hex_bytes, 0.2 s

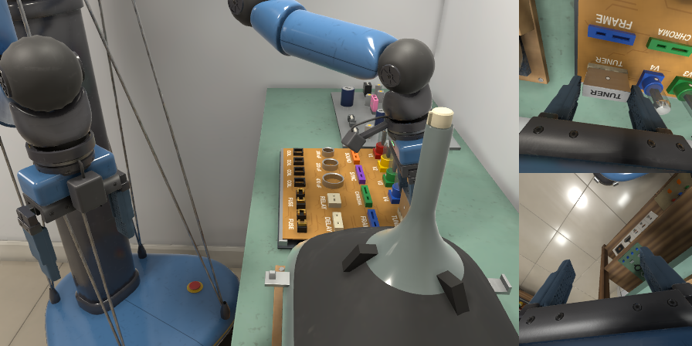R -221 360 438, 0 100 0, 66 0 75, 94. L 245 405 601, 20 98 -1, 5 0 100, 68. Base. Camera 1221, -1 51 86, 100 2 0

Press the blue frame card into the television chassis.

8008008008008008000007BD8166DA800800800476800800800
